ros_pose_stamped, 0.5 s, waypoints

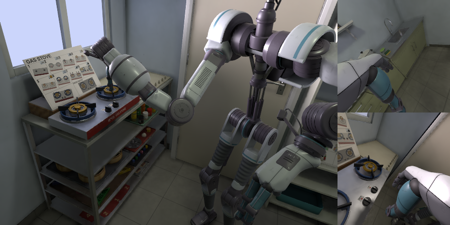R 502 -490 251, 0 -1 -100, -86 -51 0, 70, tips 21 13 154, 30 103 155, 6 103 154. L 520 422 292, 0 0 -100, -100 0 0, 119, tips 22 14 152, 30 -130 154, 6 -130 154. Base. Camera 956 575 755, -53 -68 -50, -81 58 7
right_pose: {position: {x: 0.5021, y: -0.4905, z: 0.2509}, orientation: {x: 0.868, y: -0.497, z: 0.003, w: 0.003}}
right_gripper: {position: 0.0696}
right_thumb: {thumb_x: 0.0212, thumb_y: 0.0131, thumb_z: 0.1535}
right_index: {index_x: 0.0300, index_y: 0.1032, index_z: 0.1550}
right_middle: {middle_x: 0.0058, middle_y: 0.1030, middle_z: 0.1544}
left_pose: {position: {x: 0.5197, y: 0.4222, z: 0.2923}, orientation: {x: 0.707, y: -0.707, z: 0.000, w: 0.000}}
left_gripper: {position: 0.1190}
left_thumb: {thumb_x: 0.0216, thumb_y: 0.0136, thumb_z: 0.1519}
left_index: {index_x: 0.0299, index_y: -0.1296, index_z: 0.1536}
left_middle: {middle_x: 0.0058, middle_y: -0.1301, middle_z: 0.1545}
base: {forward: 0.0000, left: 0.0000, turn_left: 0.000}

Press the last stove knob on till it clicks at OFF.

finished: true
